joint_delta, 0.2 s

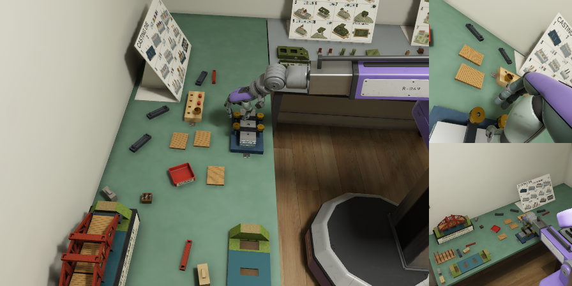R joints 8 80 101 -11 -45 17, 724 -107 100, -2 -1 -100, 94 -35 -1, 36, tips 14 22 122, 24 73 123, 7 73 123, -9 31 78, -18 32 70. Torso joints 702. Base. Camera 758 807 975, 3 -66 -75, -100 -7 2

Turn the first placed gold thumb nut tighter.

R548500508778491044501t500499500i500500500m500500500r500499499l500500501 B500500500
